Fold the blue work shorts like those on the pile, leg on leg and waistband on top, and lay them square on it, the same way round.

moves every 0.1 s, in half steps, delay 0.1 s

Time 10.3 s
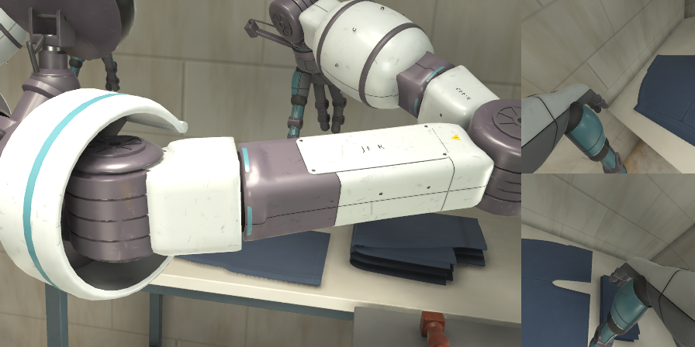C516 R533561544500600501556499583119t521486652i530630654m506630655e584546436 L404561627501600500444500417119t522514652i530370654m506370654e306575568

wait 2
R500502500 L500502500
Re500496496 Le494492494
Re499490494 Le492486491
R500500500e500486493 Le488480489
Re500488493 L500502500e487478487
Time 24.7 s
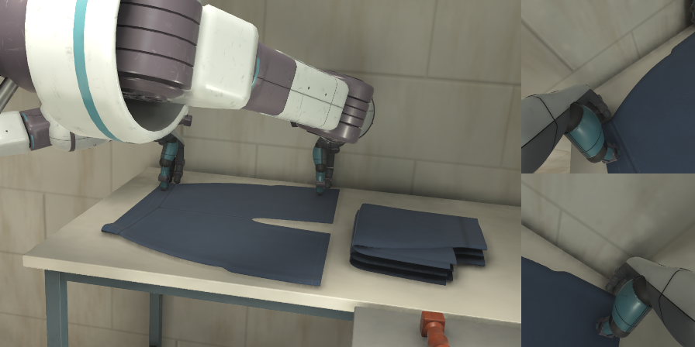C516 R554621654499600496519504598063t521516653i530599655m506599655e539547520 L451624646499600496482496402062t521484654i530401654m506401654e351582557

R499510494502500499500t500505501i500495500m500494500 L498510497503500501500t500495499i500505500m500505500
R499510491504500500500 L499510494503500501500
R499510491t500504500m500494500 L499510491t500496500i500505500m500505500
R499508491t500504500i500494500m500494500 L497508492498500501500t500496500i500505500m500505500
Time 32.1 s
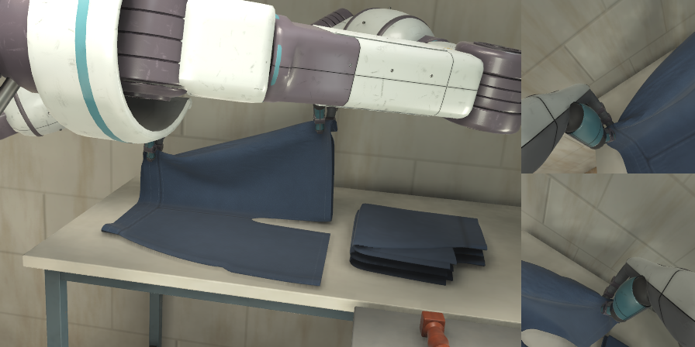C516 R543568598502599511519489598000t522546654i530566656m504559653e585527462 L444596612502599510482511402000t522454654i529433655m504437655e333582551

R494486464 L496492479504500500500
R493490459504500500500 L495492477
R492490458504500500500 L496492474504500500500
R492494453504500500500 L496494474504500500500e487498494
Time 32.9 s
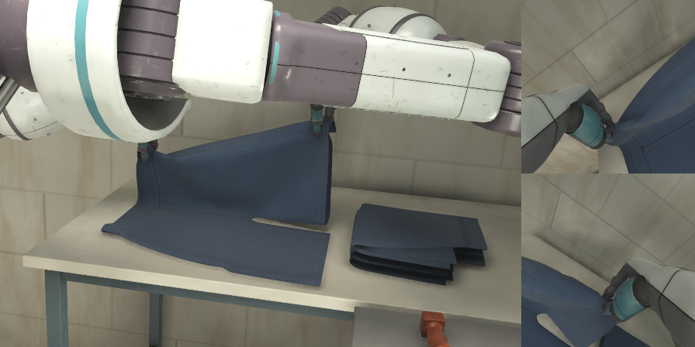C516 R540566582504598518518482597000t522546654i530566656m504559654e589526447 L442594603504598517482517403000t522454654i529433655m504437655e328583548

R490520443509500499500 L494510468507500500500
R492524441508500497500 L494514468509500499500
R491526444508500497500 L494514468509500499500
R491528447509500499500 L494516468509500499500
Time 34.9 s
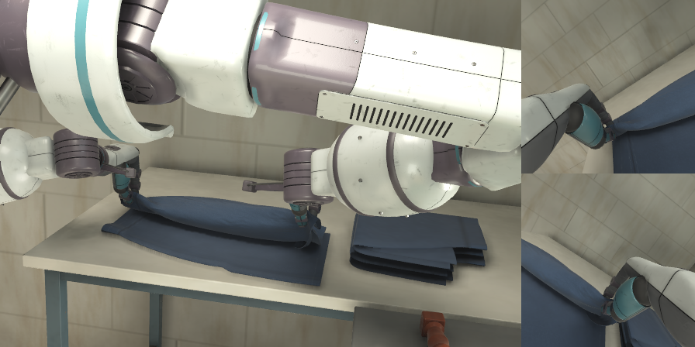C516 R531605535509586550516449585000t522547654i530567656m504559654e588528402 L437613576509587549484550415000t522454654i529432655m504437655e313597526

R494534468506500499500 L497516483509500499500
R495532470506500499500 L497518483508500497500
R496528472506500499500 L498516485506500499500
R497524476 L496514486504500500500e494500490
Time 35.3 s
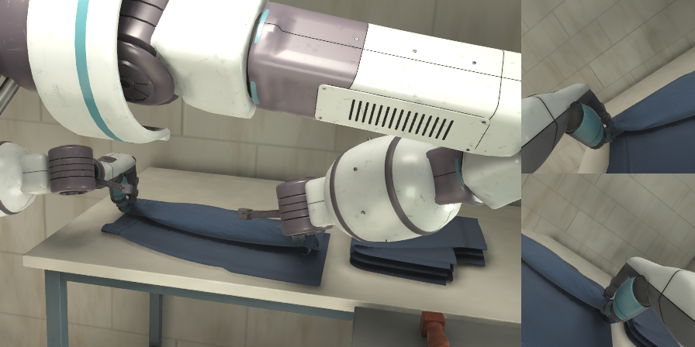C516 R530611530510584554515445582000t522547654i530567656m504559654e588529401 L437616573510584553484554417000t522454654i529432655m504437655e311598523

R495522477503500501500 L497514488504500500500e494500494
R497520480504500500500 L496512490504500500500
R497518483 L497510492
R499508491 L500502496502500499500
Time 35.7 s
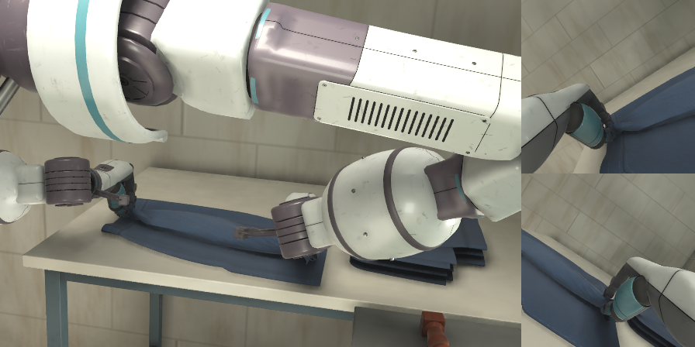C516 R529616525510582556515443581000t522547654i530567656m504559654e588530400 L436618571511582556484557419000t522454654i529432655m504437655e310599521

L499502498
hold
hold
hold
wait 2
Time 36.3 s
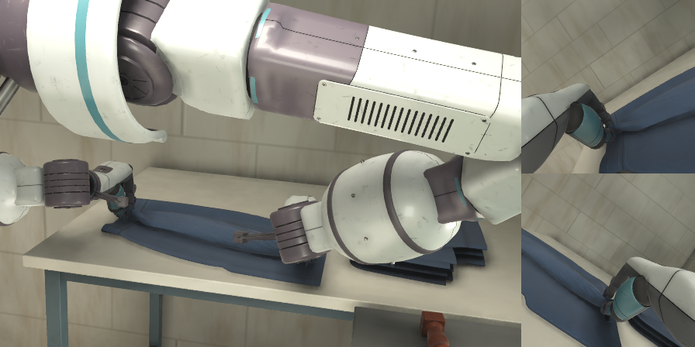C516 R529616525510582556515443581000t522547654i530567656m504559654e588530400 L436619570511582556484557419000t522454654i529432655m504437655e310599520

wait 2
Rt504537483 L500498500
R499498498t502523490i499486493m502500498 L502498499t502476490i501514493m502502497
R501496497t500492499i500514500m500523502 L501498497t500508499i501486500m501478501
R501496497t499466501i500531500m501541503 L501498497t499532500i501466500m500464501
R500496496t499460500i501538499m500537501 L500498496t499539500i499470500m501468500
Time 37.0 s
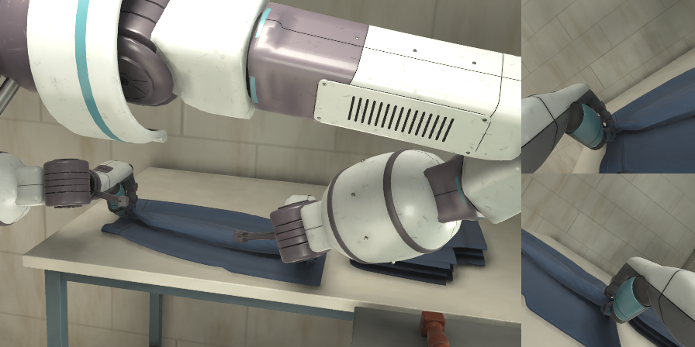C516 R529616524511582556515443581018t522540653i529578655m504578655e587529399 L436618570511582556484557419020t522460653i530421655m505419656e310599520

Rt499468500m502522499 L500496496t499533500i500472499m501481499
R498498497t500487499i500513499m502512498 L500496496t500513500i500488499m501488499
R498498497t500498500 L500498496501498502500t499508500i500494500
R499496494 L499500494t499507500i500499500m500495500
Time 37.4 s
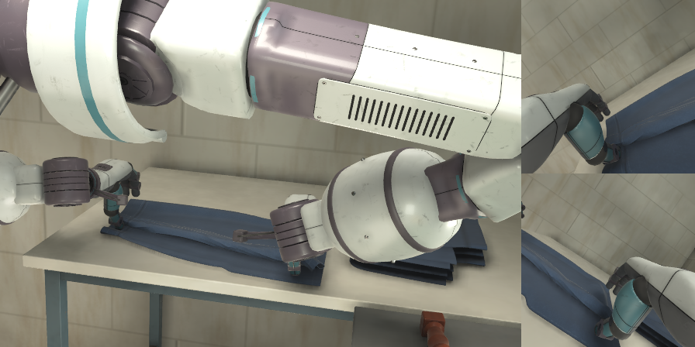C516 R529615524511582556515443581076t521509653i530606655m506604654e587529399 L436617569511582556485557419071t522487654i530394655m506396655e310600520

R499496494500502500500t500501500i500499500m500501500 L500500493t499507499
R499496494 L499500494
R500496496 L497500492
R501496494 L496498493t499505500
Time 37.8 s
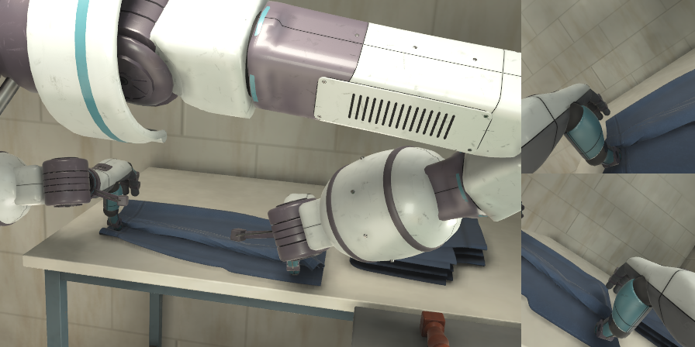C516 R528614522511582556516443580075t521511653i530605655m506605654e587528398 L436617568510582557485557420075t522490653i530394655m506395655e310600519

R500496493 L497498492
R500496488 L495496492
R500496488 L494496490t499502500
R499494484 L490496487
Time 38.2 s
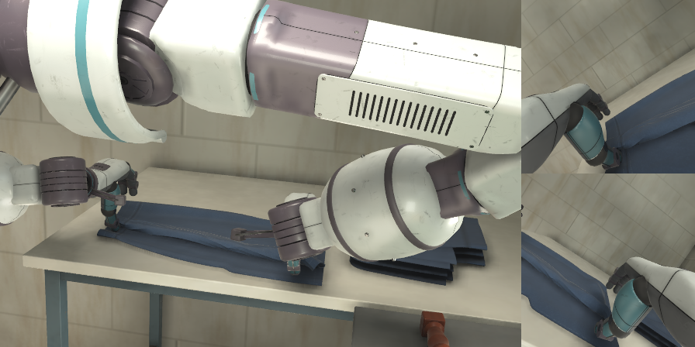C516 R529614520511582556516443580075t521511653i530605655m506605654e587526396 L435616566510582557485557420078t521493653i530394655m506395655e310600519

R500494481 L489494483t499500500
R502494477 L487494480t500498500e487492494
R504496476 L486494481t501497500e485492495
R507496477 L487494482e487494494
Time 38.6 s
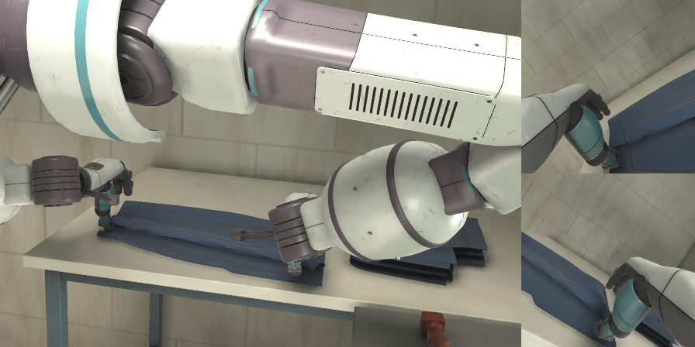C516 R529612516511582556516443580075t521511653i530605655m506605654e587523393 L432615563510582557485558420077t521492653i530394655m506394655e307599517

R510496478 L488496481e489498493
R513492480 L490494485t500499500
R516494481 L491498489
R524494482 L487498498
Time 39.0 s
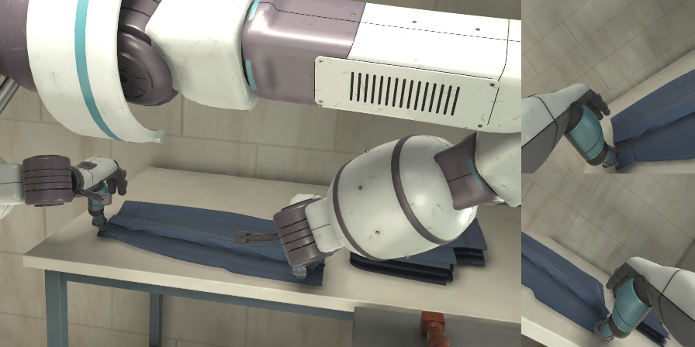C516 R531611512511582556516443580075t521511653i530605655m506605654e586519390 L430614560510582557485557420076t521490653i530394655m506394655e305598516

R534494483497500499500 L480498505498500501500
R543492482496500500500e488458465 L469498515497500499500
R548492482e485462460 L461498520496500500500
R548492486498500501500e486464466 L457496525
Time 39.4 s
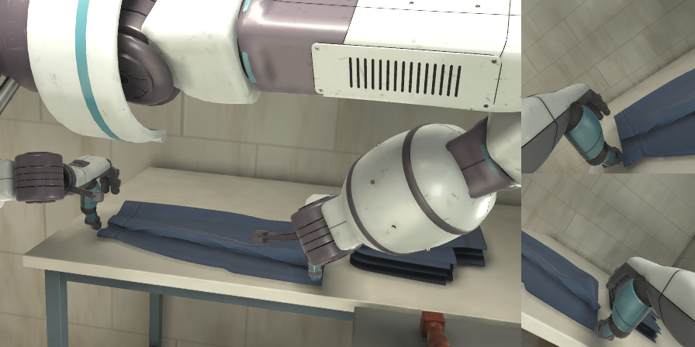C516 R539610508511583555516444581075t521511653i530605655m506605654e583510383 L424614562510583555485556419075t521490653i530394655m506394655e299593516

R542492492496500500500 L459496525496500500500
R533490500489500502500 L466494528493500500500
R528484506485500502500 L472492534489500502500e472454515
R524478511482500502500 L478488537488500503500
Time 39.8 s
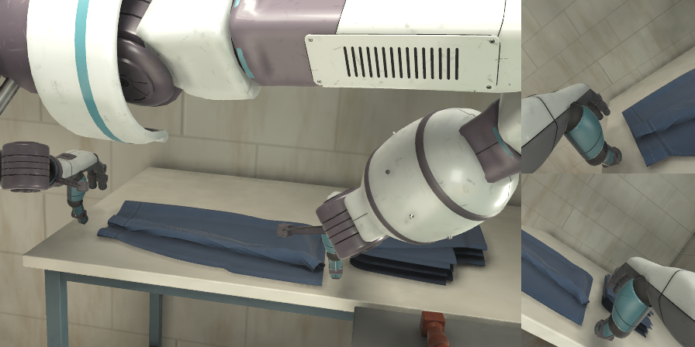C516 R546608507510586551516448584074t521511653i530605655m506605654e581505380 L418613567510585552484553417075t521490653i530394655m506394655e292587516

R523474514482500502500 L481484542488500503500
R521472515482500504500 L486482549485500502500
R522468517482500504500 L487478555485500502500
R521464522482500504500 L492476559488500503500e498466532
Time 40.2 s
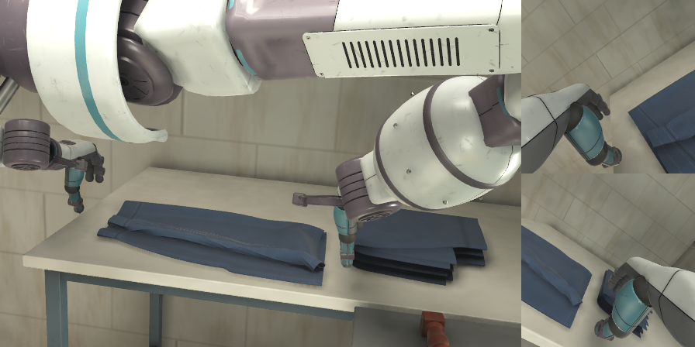C516 R551603509508592539517460590074t521511653i530605655m506605654e580500378 L414610576508590543483544412075t521490653i530394655m506394655e289579520

R517466523483500503500 L495476557489500502500
R511476514489500502500 L498484539491500501500
L498492515
L500498500500500500500
